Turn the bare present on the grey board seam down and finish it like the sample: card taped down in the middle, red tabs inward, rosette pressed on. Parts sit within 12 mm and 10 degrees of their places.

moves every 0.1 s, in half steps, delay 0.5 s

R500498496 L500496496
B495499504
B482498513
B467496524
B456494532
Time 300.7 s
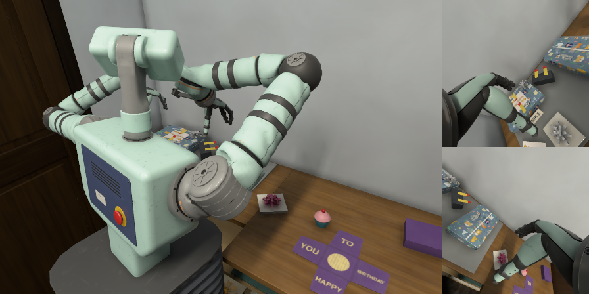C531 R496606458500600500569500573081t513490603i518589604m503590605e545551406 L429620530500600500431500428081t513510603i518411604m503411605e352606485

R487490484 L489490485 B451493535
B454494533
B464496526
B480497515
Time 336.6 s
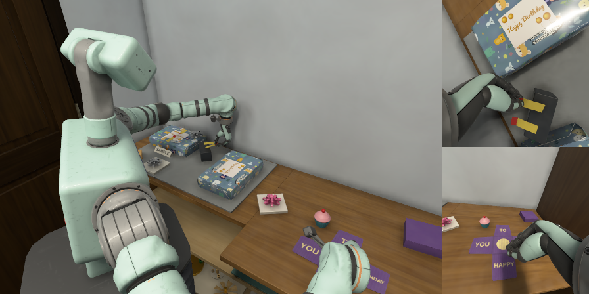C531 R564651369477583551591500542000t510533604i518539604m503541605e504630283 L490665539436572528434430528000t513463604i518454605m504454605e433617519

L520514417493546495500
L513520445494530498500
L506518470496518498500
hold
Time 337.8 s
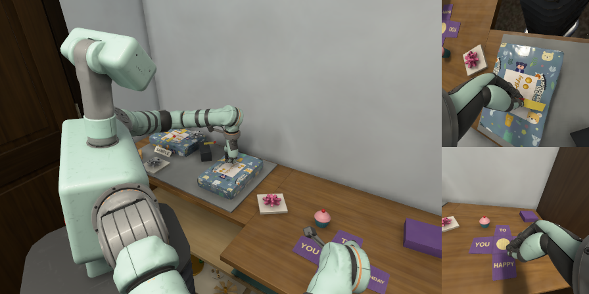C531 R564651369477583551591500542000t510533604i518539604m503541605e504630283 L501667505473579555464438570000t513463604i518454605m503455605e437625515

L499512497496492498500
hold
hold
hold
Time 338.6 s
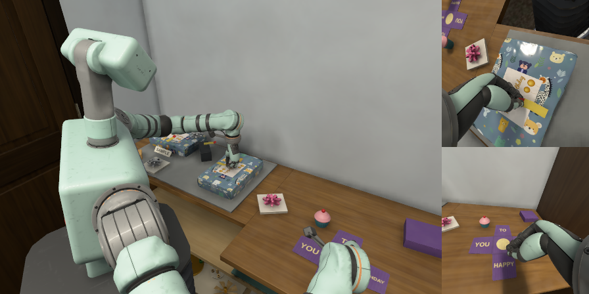C531 R564651369477583551591500542000t510533604i518539604m503541605e504630283 L502672505468582548455442568000t513463604i518454605m503455605e437630513

L497492501499500497500t500502500i500498500m500498500
L499492497497500497500t500502500i500497500m500497500
L501488492493500495500t500508500i500494500m500494500
L501482492488500493500t500508500
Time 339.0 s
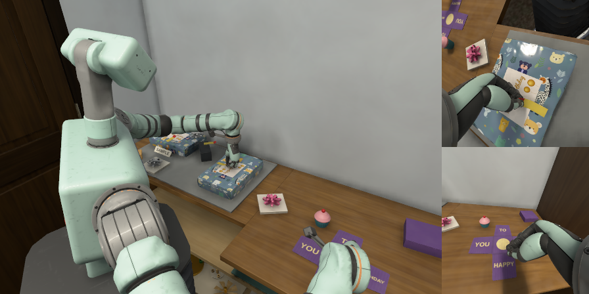C531 R564651369477583551591500541000t510533604i518539604m503541605e504630283 L502672504468582548455443568000t513464604i518454605m503455605e437629513

L489484506490500487500i500497500
L473490523494500484500
L462494532496502483500
L462496534498502484500
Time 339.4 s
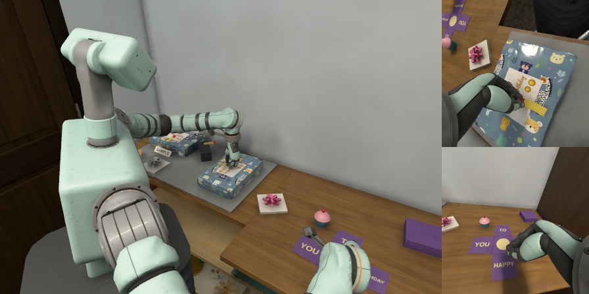C531 R564651369477583551591500542000t510533604i518539604m503541605e504630283 L503670504470584545454446570004t513467604i518450605m503451605e436629513

L465498531498500484500e444514500
L470500524499500487500e454516496
L483500514
L494498504501500498500
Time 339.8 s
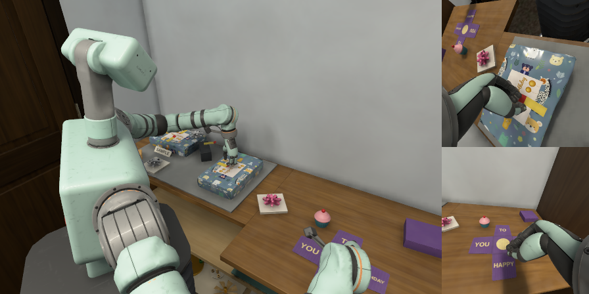C531 R564651369477583551591500542000t510533604i518539604m503541605e504630283 L500668506478589541449454573014t513473604i518447605m503448605e426630515

hold
hold
L497502501496502498500
L495508502495506496500
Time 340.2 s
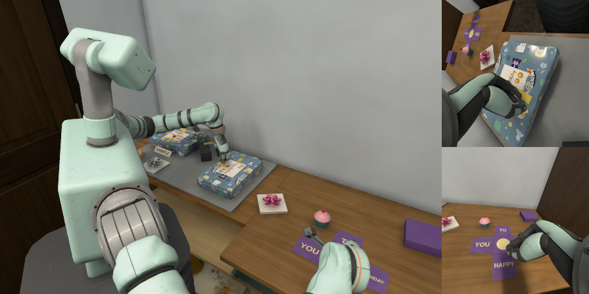C531 R564651369477583551591500541000t510533604i518539604m503541605e504630283 L493669512489591540445461574014t513473604i518447605m503448605e416632515

L497510503495506496500
L497510503494506498500
L497512501496504498500
L499512497
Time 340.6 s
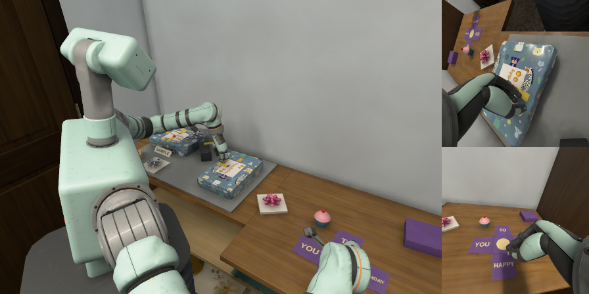C531 R564651369477583551591500542000t510533604i518539604m503541605e504630283 L493669513489591540445461574014t513473604i518447605m503448605e416633515

L502512496
L501516498
L500514500
Li500494503
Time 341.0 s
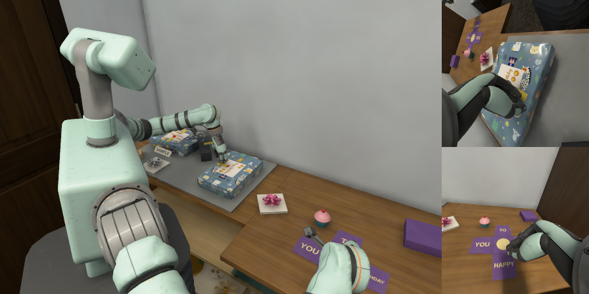C531 R564651369477583551591500542000t510533604i518539604m503541605e504630283 L493672513493593536448466578014t513473604i518447605m503448605e415635514

Li500492503m500496501
Li500490504m500495502
L495506507i500488504m500494502
L494490508i501487504m500494503
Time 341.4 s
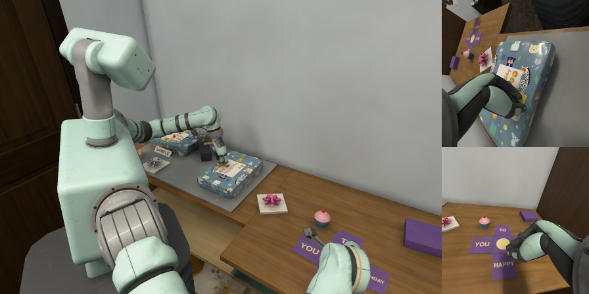C531 R564651368477583551591500541000t510533604i518539604m503541605e504630283 L493673512494593536447466578010t513473604i518453603m503450604e415636513

L495474507i501487503m500495502
L505472498i501489502m500499500
L514478487i500499500m500502499
L519492480i500505499
